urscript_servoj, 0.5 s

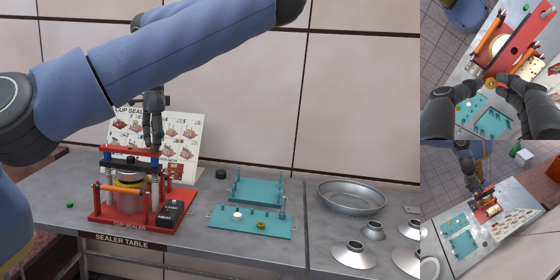R joints 131 51 -122 128 -76 20 129, 596 -293 266, 0 0 -100, 83 55 0, 25, tips 0 -25 175, 15 22 177, -15 23 177. Torso joints 611. Base. Camera -452 -700 659, 93 20 -32, 22 -97 4
servoj([2.2815, 0.8875, -2.1331, 2.2335, -1.3218, 0.3452, 2.2485])
rq_move(213)
set_thumb([0.000, -0.025, 0.175])
set_index([0.015, 0.022, 0.177])
set_middle([-0.015, 0.023, 0.177])
set_torso([0.611])
set_base([0.000, 0.000, 0.0000])

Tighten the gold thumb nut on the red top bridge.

servoj([2.3022, 0.8818, -2.1611, 2.2319, -1.3018, 0.3464, 1.3129])
rq_move(206)
set_thumb([0.000, -0.027, 0.177])
set_index([0.015, 0.025, 0.178])
set_middle([-0.015, 0.025, 0.178])
set_base([0.000, 0.000, -0.0001])
